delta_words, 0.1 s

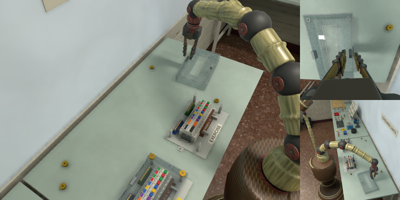R 226 868 1148, -1 100 1, -90 -1 43, 29. Base. Camera 975, 0 74 67, 100 0 0

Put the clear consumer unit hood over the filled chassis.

R down 12 away 1 tipaway 0 B500500500
